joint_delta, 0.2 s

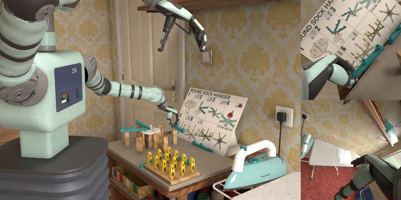R joints 121 69 -78 107 -119 103 -147, 453 -146 538, 0 0 -100, 100 0 0, 81, tips 13 -10 103, 18 89 104, 3 90 105. L joints -15 65 13 73 72 -50 29, 314 710 89, -1 0 -100, -80 -59 1, 9, tips 12 -29 104, 17 -51 105, 3 -51 105. Torso joints 335. Base. Camera 534 -905 567, -20 96 -20, 98 20 -3

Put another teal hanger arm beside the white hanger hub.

L423542561564619481410491t502484494i500511496m500506498 B500500500
